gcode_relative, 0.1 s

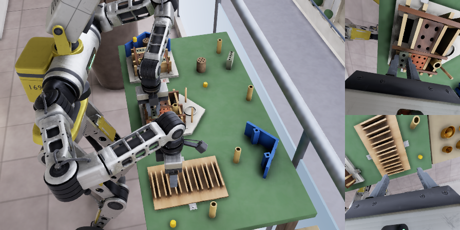R 413 -330 171, 0 0 -100, 20 -98 0, 76. L 312 -14 85, 0 0 -100, 96 28 0, 21. Base. Camera 487 -951 1112, -7 67 -74, 100 9 -2

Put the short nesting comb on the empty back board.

T2 G91 G1 X0.0 Y0.0 Z0.0 A0.0 B0.0 C0.0 S36.1
